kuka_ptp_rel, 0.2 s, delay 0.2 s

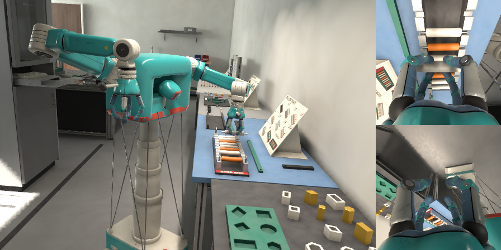R joints 66 117 -60 122 112 -86 -101, 303 -481 303, 1 -1 -100, -57 82 -1, 42, tips 0 -28 123, 28 0 123, 0 27 123, -28 0 123. L joints 63 40 -58 106 -105 98 -32, 420 139 136, -1 0 -100, -27 -96 1, 28, tips 0 21 122, 21 0 122, 0 -21 121, -21 0 122. Torso joints 480. Base. Camera 980 -1177 559, -51 81 -27, 84 55 6

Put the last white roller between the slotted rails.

R: PTP_REL {A1 0.02, A2 -0.01, A3 0.03, A4 0.04, A5 0.00, A6 -0.03, A7 0.07}
R: GRIP(42.2)
L: PTP_REL {A1 1.27, A2 -4.77, A3 -1.74, A4 -6.19, A5 -1.64, A6 -1.63, A7 -0.90}
L: GRIP(12.9)
L: SET_thumb({thumb_x 0.0, thumb_y -2.8, thumb_z -1.4})
L: SET_index({index_x -4.0, index_y 0.0, index_z -3.0})
L: SET_middle({middle_x 0.0, middle_y 3.8, middle_z -2.8})
L: SET_ring({ring_x 3.0, ring_y 0.0, ring_z -3.0})
